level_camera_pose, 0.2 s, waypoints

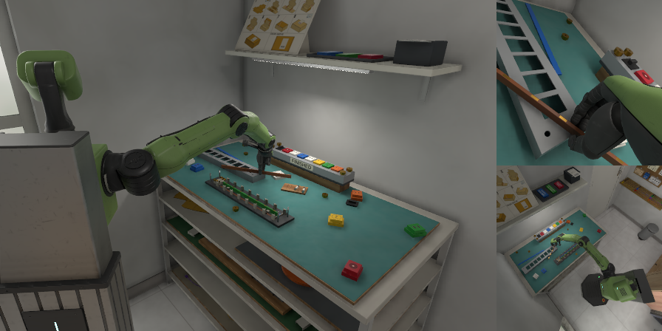R 66 604 1334, -7 100 -1, 20 2 98, 13, tips 15 35 123, 24 64 125, 7 62 125, -10 43 56. Base. Camera 1483, 1 40 92, 100 -1 0
R517651583493600499520502598013t500500500i500500500m500500500r500500500 B500500500

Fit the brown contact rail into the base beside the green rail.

R515651584492600500520502598014i501499500m500502501
